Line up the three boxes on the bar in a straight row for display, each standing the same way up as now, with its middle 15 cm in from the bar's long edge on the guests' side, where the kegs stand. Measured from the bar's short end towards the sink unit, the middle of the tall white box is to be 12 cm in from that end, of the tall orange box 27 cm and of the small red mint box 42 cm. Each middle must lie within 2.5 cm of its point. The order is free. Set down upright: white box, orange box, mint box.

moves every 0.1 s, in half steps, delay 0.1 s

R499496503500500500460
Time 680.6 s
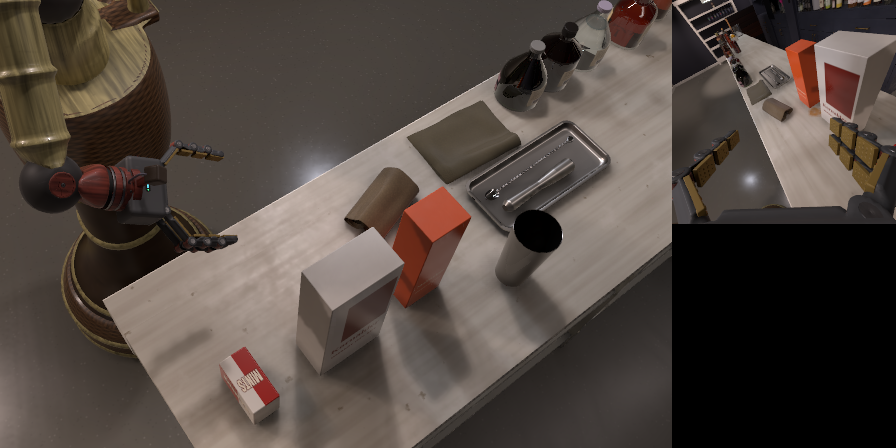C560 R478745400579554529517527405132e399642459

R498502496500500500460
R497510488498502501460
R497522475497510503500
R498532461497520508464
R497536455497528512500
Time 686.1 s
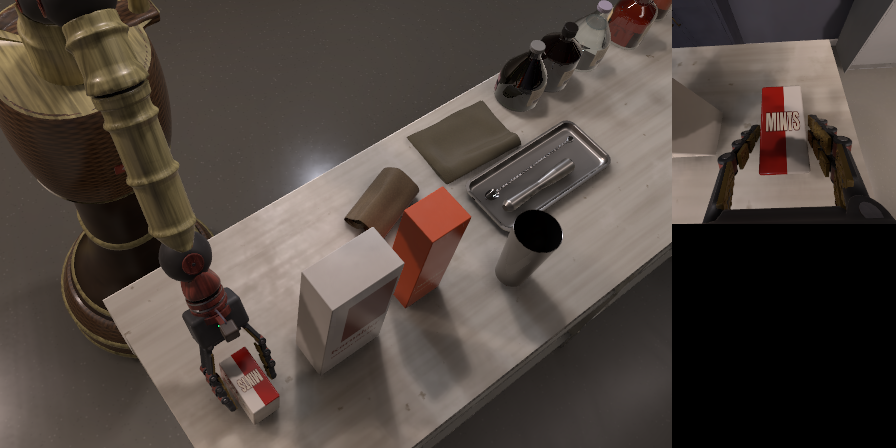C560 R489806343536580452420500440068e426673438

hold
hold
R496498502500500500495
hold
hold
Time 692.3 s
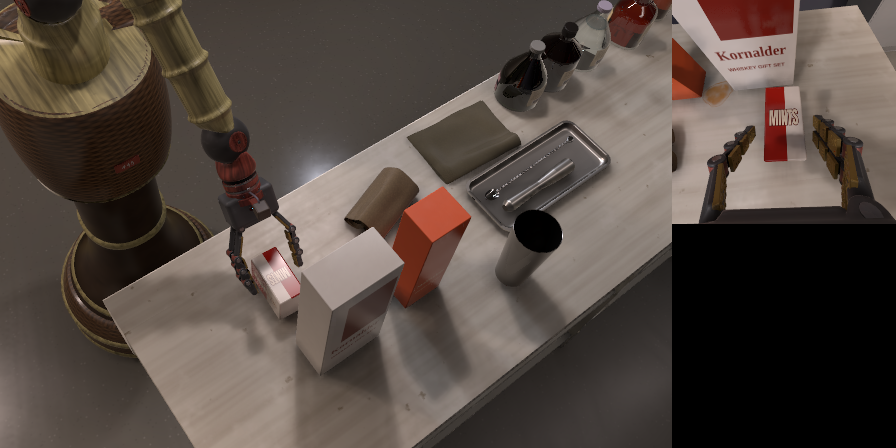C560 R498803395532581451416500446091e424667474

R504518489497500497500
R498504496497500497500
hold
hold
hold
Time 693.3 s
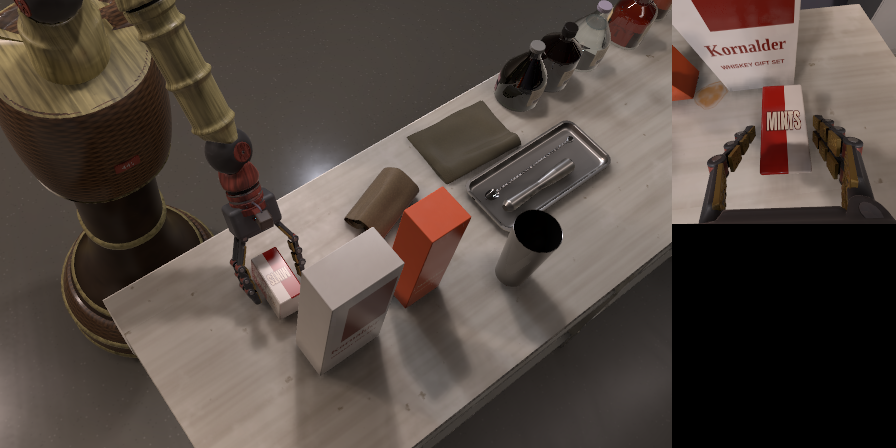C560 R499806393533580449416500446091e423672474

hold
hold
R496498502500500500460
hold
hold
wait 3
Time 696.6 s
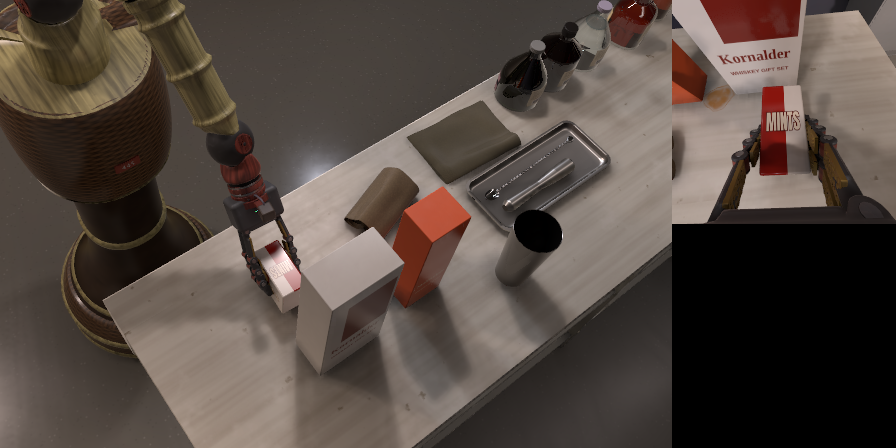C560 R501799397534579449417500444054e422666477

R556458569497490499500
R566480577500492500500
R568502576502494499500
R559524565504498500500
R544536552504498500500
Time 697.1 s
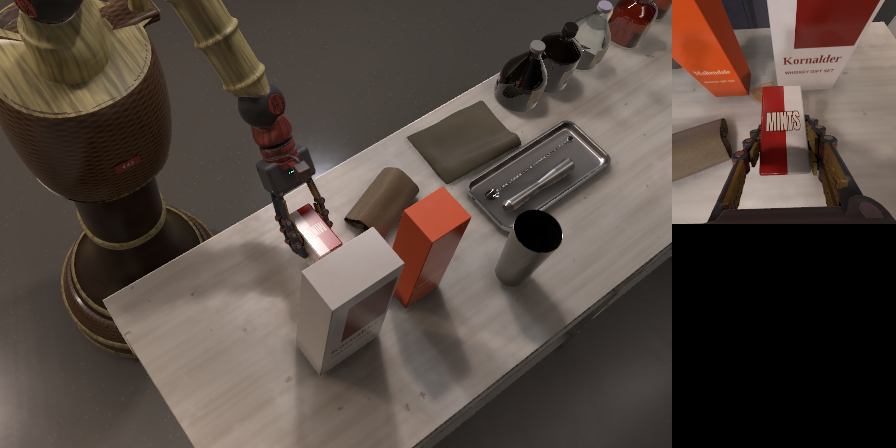C560 R518796415536579451420500440054e430664483

R524536533
R506526517
R495510504500500500500
R494500501
hold
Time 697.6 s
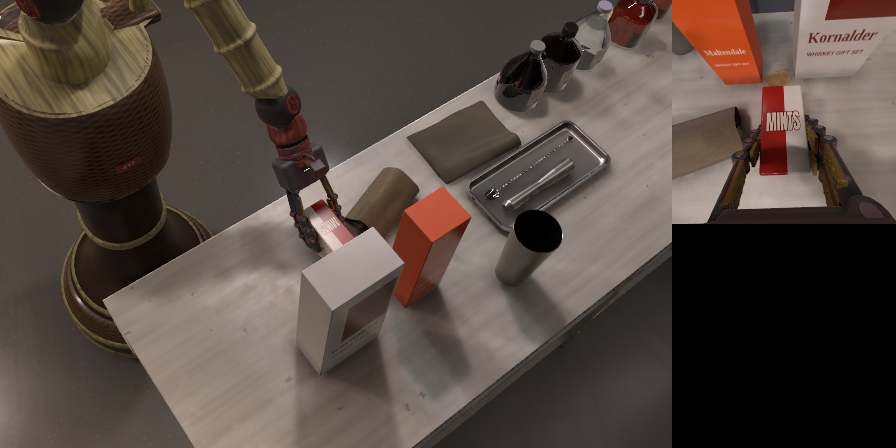C560 R521803419536580452420500440054e434668483

hold
hold
hold
R496498502
R496504500
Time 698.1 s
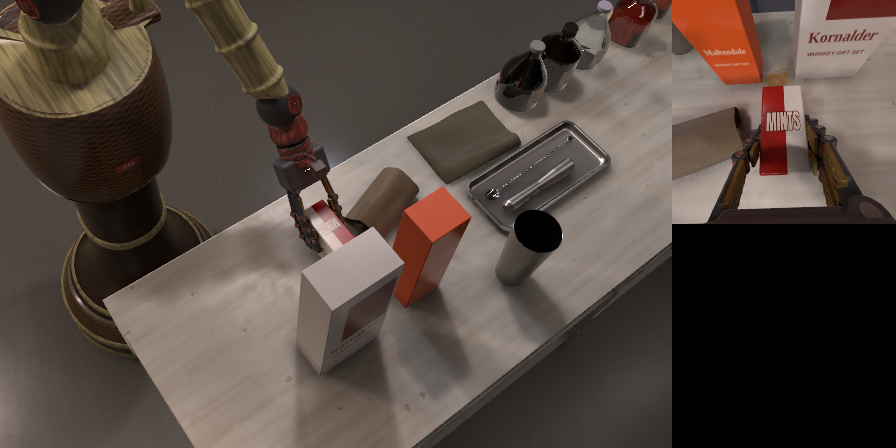C560 R521803419536580452420500440054e434668483

R496508500
R496508500
R496508502
R496508502
R496508502
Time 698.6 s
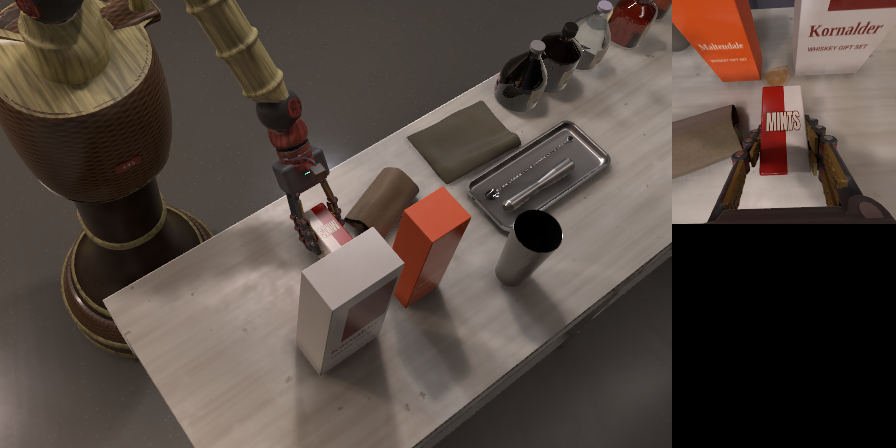C560 R521806419536580452420500440054e435670483

R496508502
R496496502
hold
R497496499
hold
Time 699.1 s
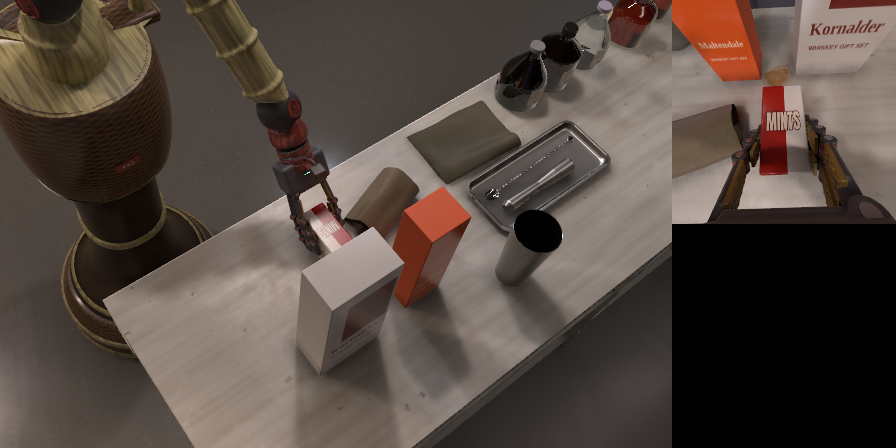C560 R522806419536580452420500440054e435671483

hold
hold
R496496500500500500515
hold
hold
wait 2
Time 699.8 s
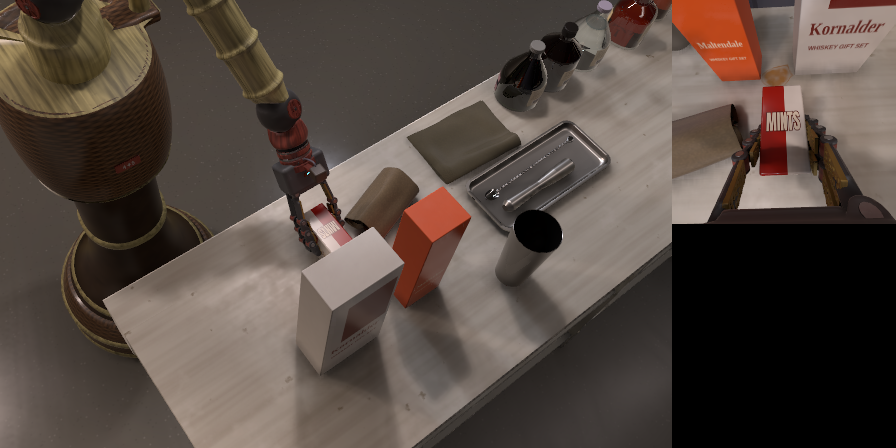C560 R521806419536580452420500440058e435670483

hold
hold
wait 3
R496484502501500497540
R496470502501500497540
R496448502499500498540
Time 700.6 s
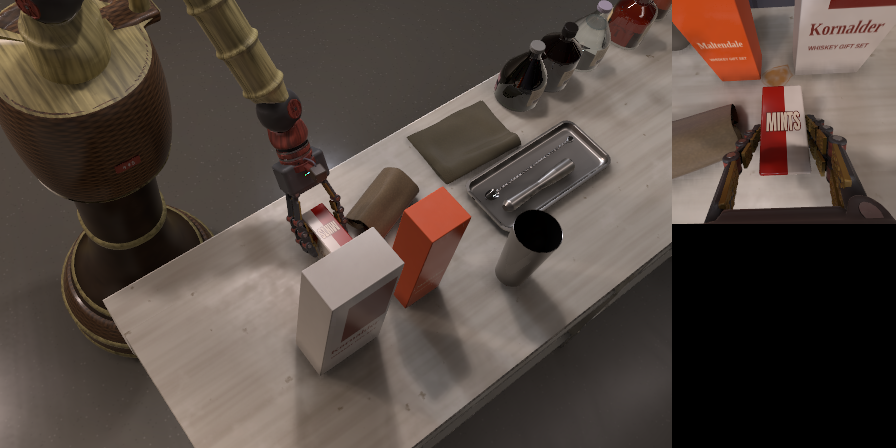C560 R521805419536580452420500440069e434670483

R496432502497500499540
R503410501497500497540
R510398502495502498540
R520392506494502496540
R531394510494500496535
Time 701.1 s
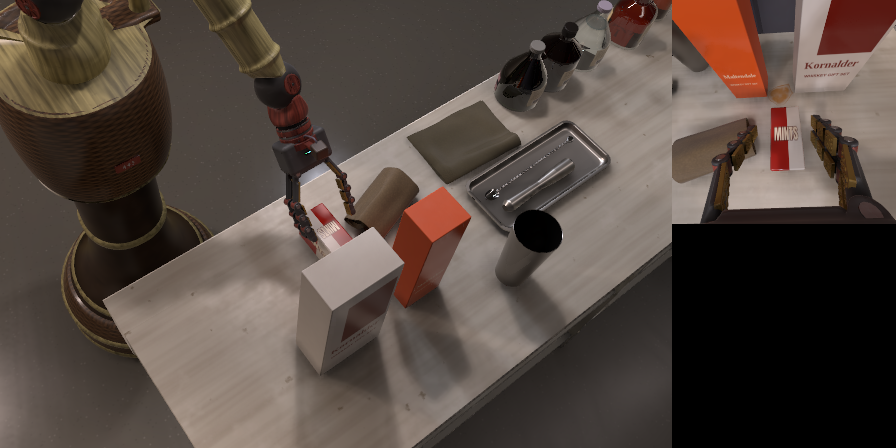C560 R523784420538577449420500440094e429655487

R537394509494500496500
R540394510494500496500
R543396507
R546398503497500497500
R555404495496500495500
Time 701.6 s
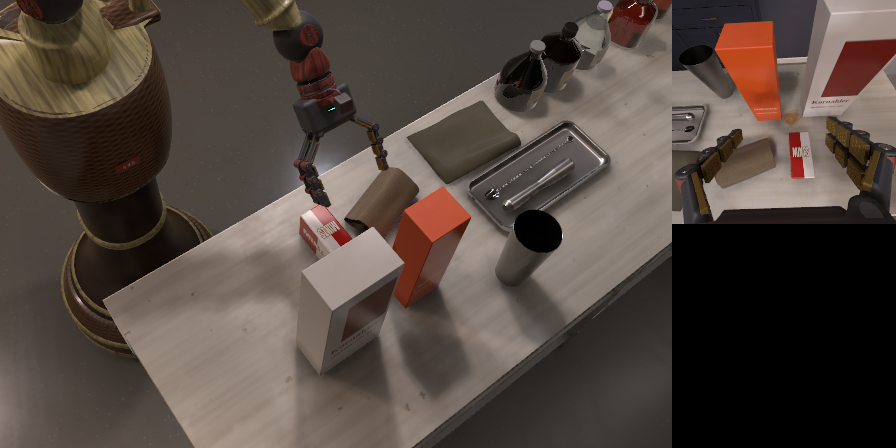C560 R534758422540574446420500440125e426644491

R564416486
R569440473498498496500
R568466466
R548490467502500499500
R527500477503500501500
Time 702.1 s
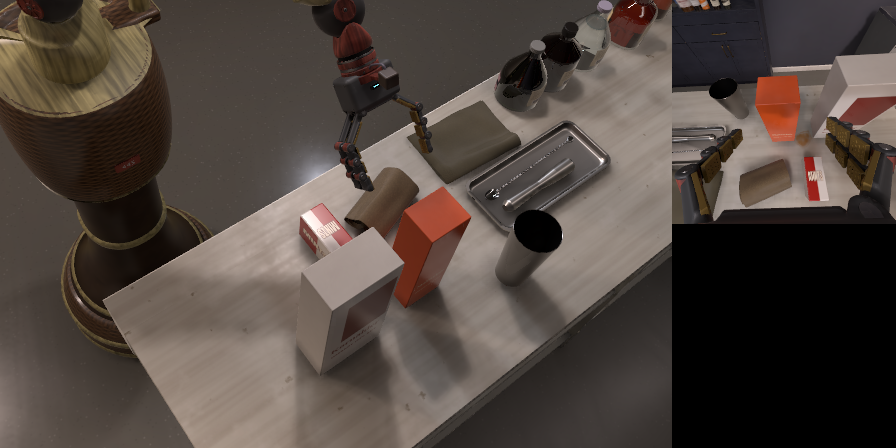C560 R551743416542572445420500440124e435645488

R507500490
hold
hold
hold
R503508492
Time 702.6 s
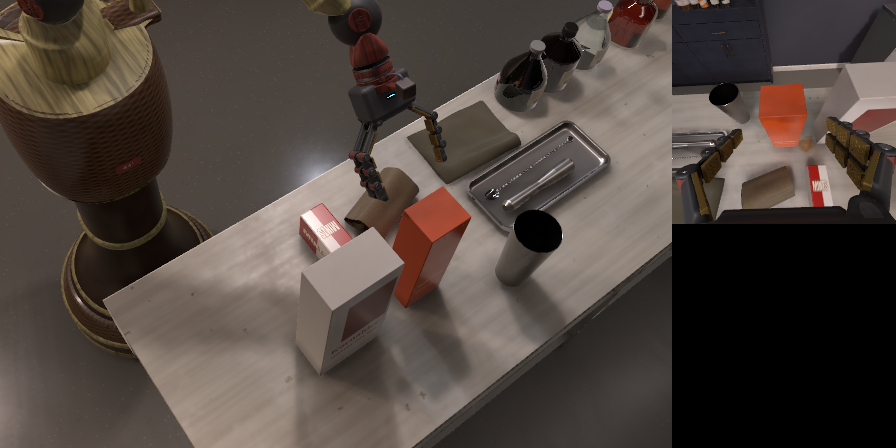C560 R553743414541573446420500440125e436646487

R510520482
R521540468
R529554458
R530558455
R527552459
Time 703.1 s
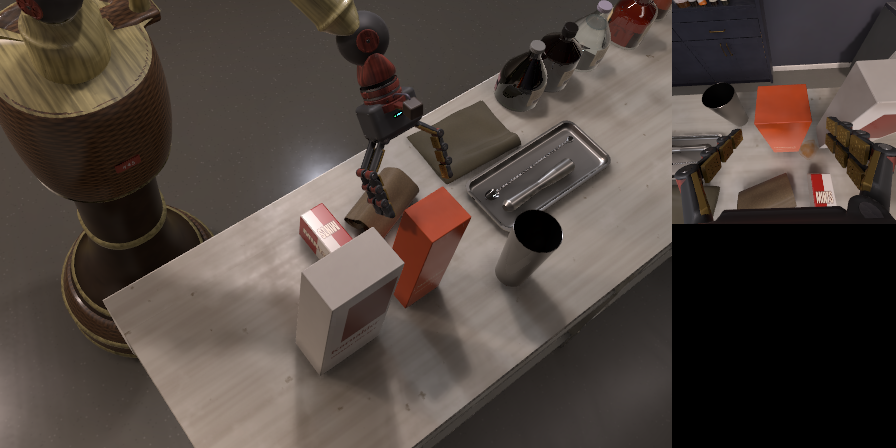C560 R559753407541574446420500440124e446653481

R517536470
R507522481
R501506493
hold
hold
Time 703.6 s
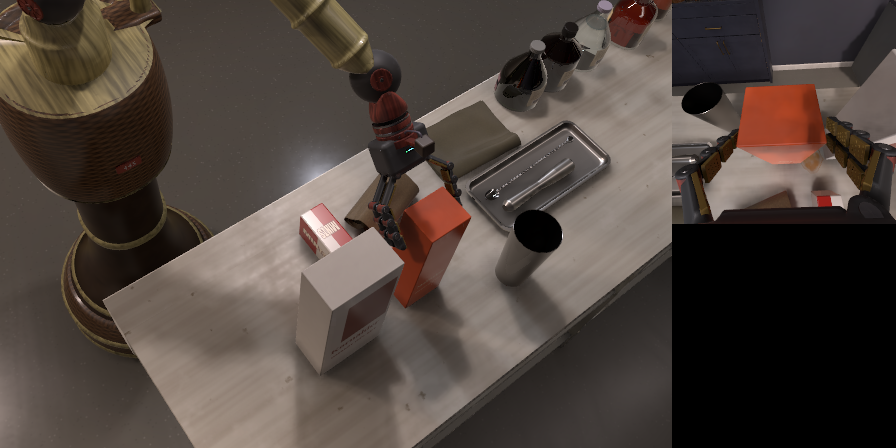C560 R563761401541573446420500440125e450658478

hold
R497496499500500500460
R497496499500500500460
R496496500500500500460
hold
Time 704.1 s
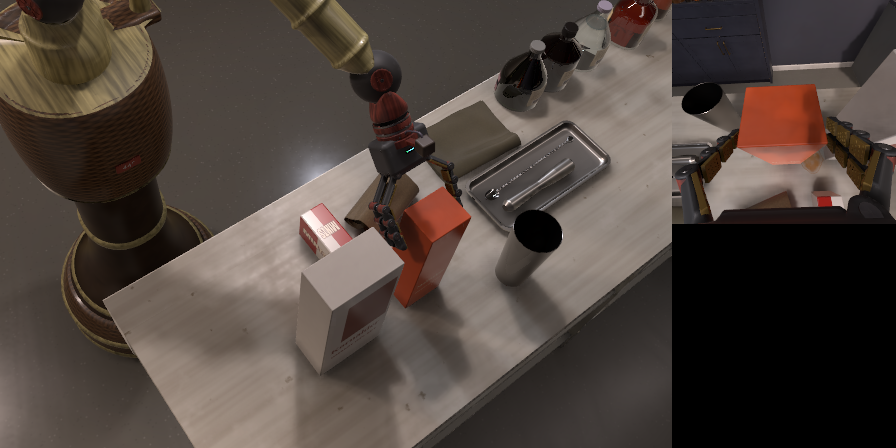C560 R564761401541573446420500440125e450658477

R494494501499500498460
R496494502499500498460
R496496502
hold
hold
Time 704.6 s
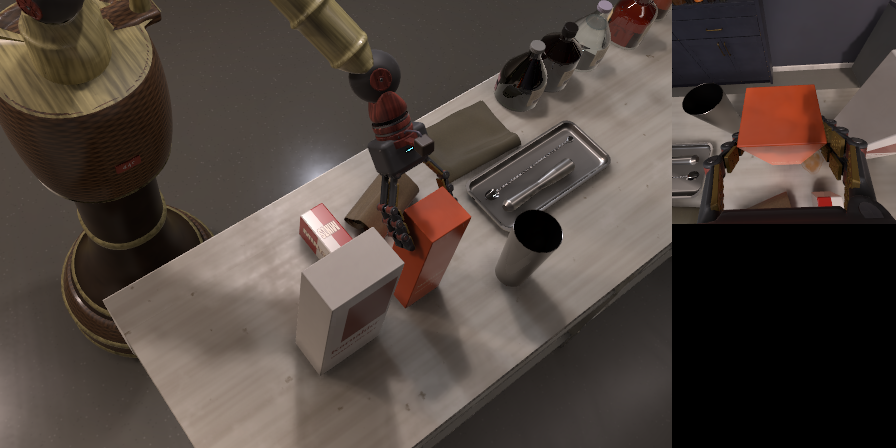C560 R564761401542573446420500440088e450658478

hold
hold
hold
R493486499
R494472501
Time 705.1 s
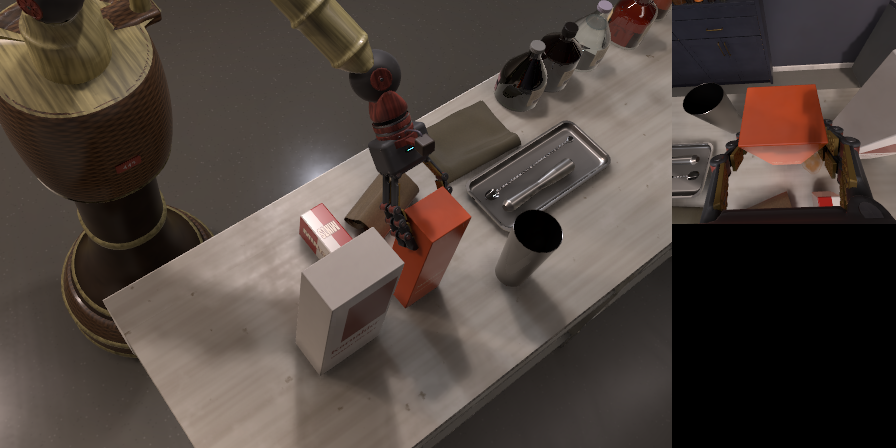C560 R564761401542573446420500440088e450658478

R489444505
R486412513
R472390526
R458382537
R441392540
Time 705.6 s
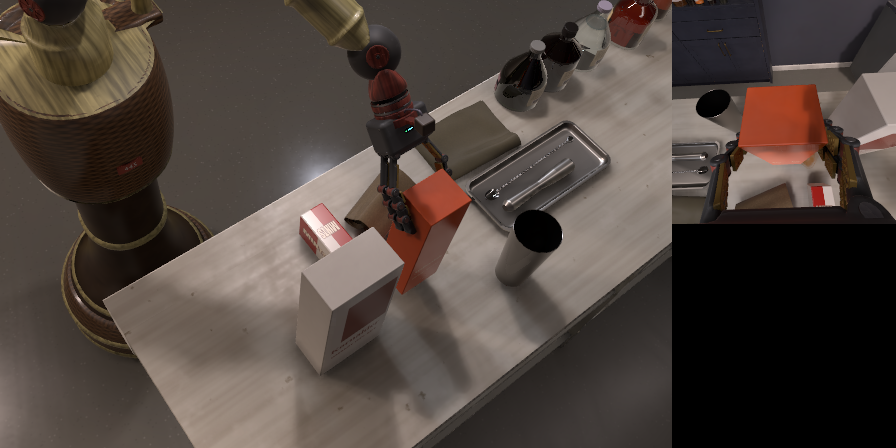C560 R560748404540574446420500440087e444652481

R432408538
R418432527
R410444515
R401456500
R396468490
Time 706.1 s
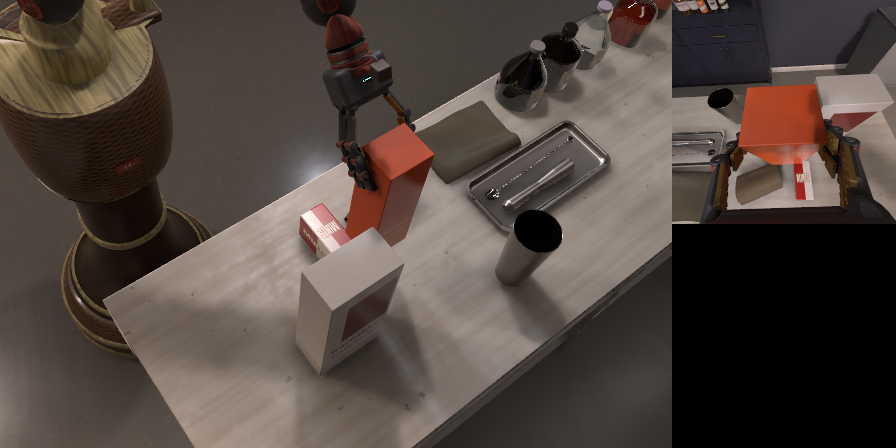C560 R540731412541574446420501440087e425639489

R394478481
R394488476497502497500
R399502472495502498500
R403516472
R408530472498502501500
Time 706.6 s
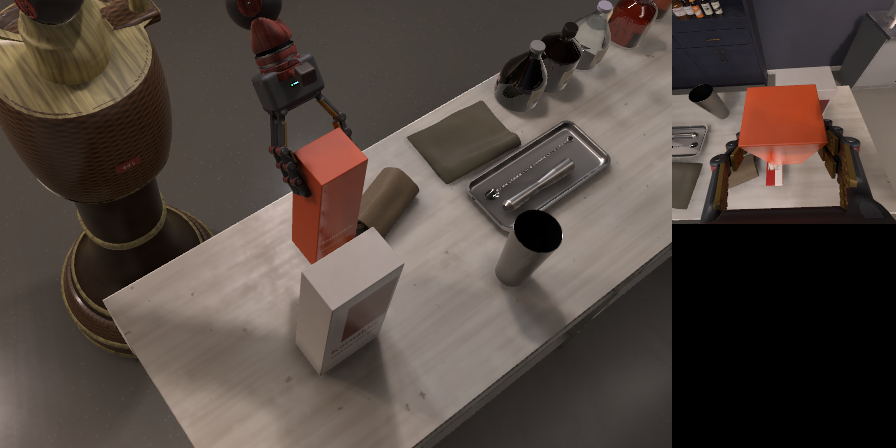C560 R512732405542572445420501440087e405633495

R412542472
R420558475
R430566482501500502500
R443570487503500503500
R456566491503500503500
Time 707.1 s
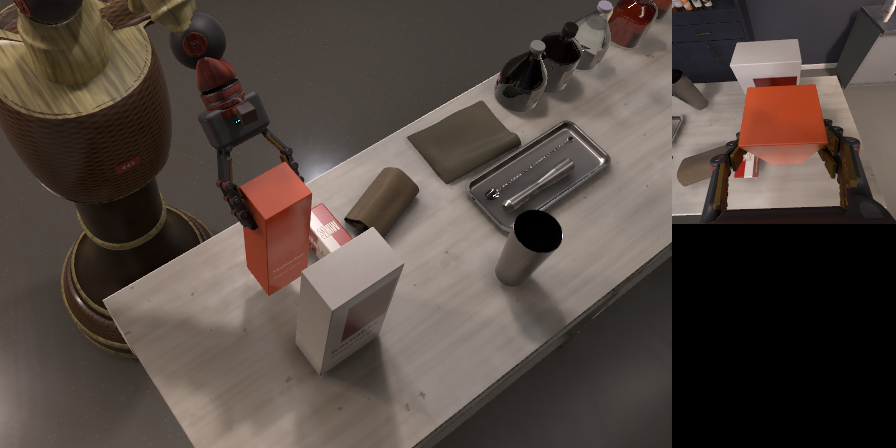C560 R494749398542572445420501439087e401637493

R474548497
R485528500
R493504503
R494496505
hold
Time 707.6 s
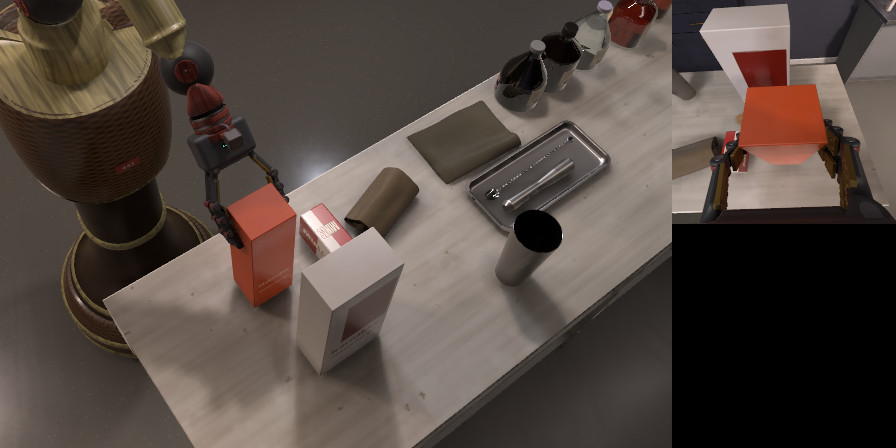C560 R491758397541573446420501440087e402642492

hold
hold
R496494502
R495500503
R495502503
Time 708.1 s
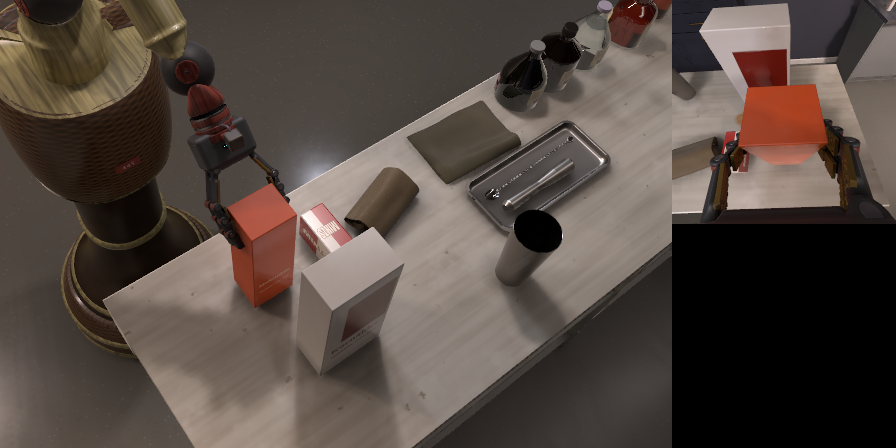C560 R491759397541573446420501440087e402643492

R495502503
R496502502
R495502503
R495504503
R495508503
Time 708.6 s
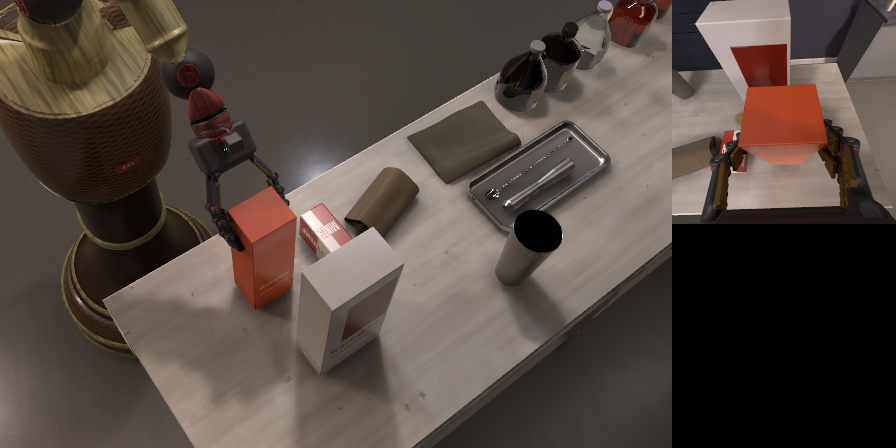C560 R491761397542573445420500440088e402645492

R494512501
R496492500500500500500
hold
hold
hold
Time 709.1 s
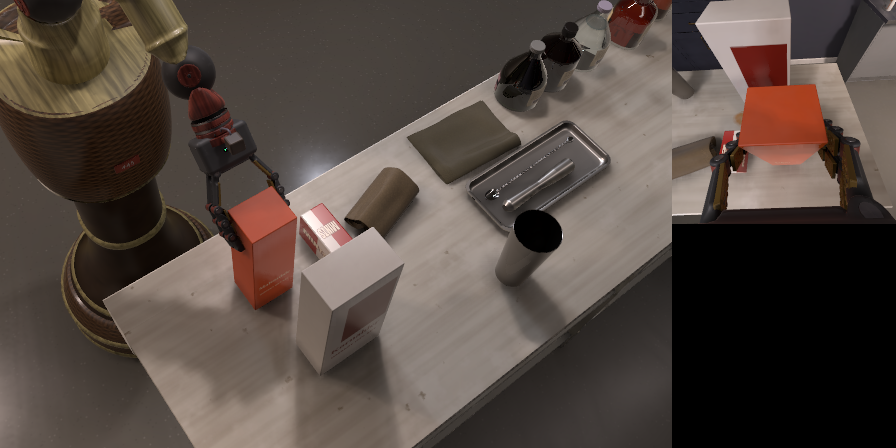C560 R491761397541573446420500440088e402644491

hold
hold
R495490503
hold
hold
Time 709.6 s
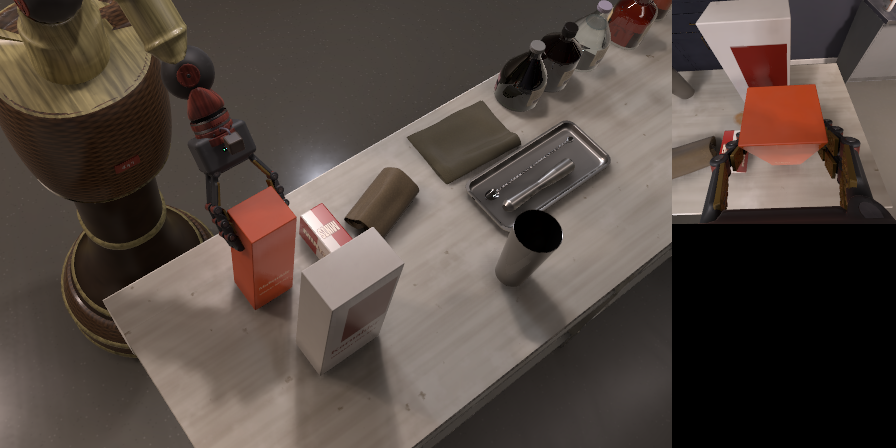C560 R491761397542573446420500440087e402645492

hold
hold
R495490503
hold
hold
